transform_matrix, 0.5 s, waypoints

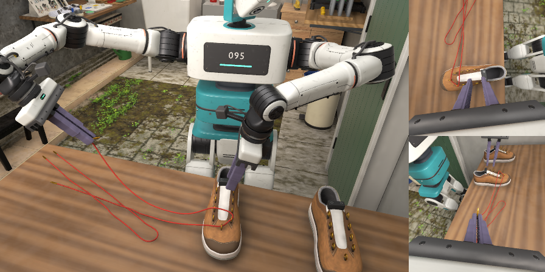R 462 -361 229, -23 58 -78, 97 5 -24, 4. L 471 21 142, -13 -24 -96, -99 0 13, 28. Base. Camera 1118 31 695, -83 -11 -54, -14 99 1
right matrix: 0.102 0.969 -0.227 0.462 0.810 0.052 0.584 -0.361 0.578 -0.243 -0.779 0.229; gripper: 0.004
left matrix: 0.028 -0.992 -0.127 0.471 -0.970 0.004 -0.242 0.021 0.240 0.130 -0.962 0.142; gripper: 0.028
base: 0.000 0.000 0.000

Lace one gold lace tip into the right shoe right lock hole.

right matrix: 0.105 0.969 -0.225 0.489 0.842 0.034 0.538 -0.241 0.529 -0.246 -0.812 0.120; gripper: 0.000
left matrix: 0.030 -0.971 -0.238 0.509 -0.997 -0.012 -0.075 0.016 0.069 0.240 -0.968 0.126; gripper: 0.024
